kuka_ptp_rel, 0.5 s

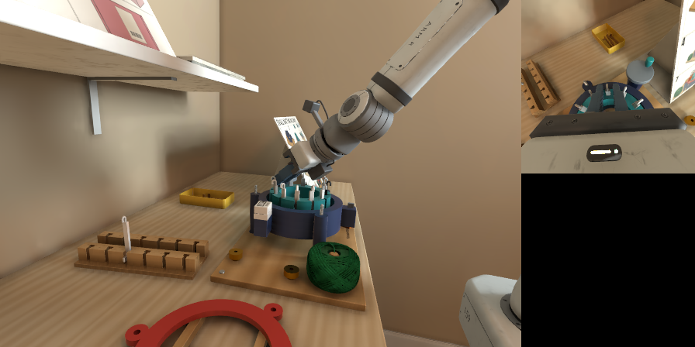R joints 5 3 139 -130 18 -36, 534 -94 916, 71 -30 -63, -40 -92 -2, 17. Torso joints 359. Base. Camera 362 482 1060, 36 -91 -22, -93 -37 3

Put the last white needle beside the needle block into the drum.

PTP_REL {A1 0.00, A2 -0.45, A3 -0.20, A4 1.56, A5 -0.40, A6 -1.64}
GRIP(14.7)
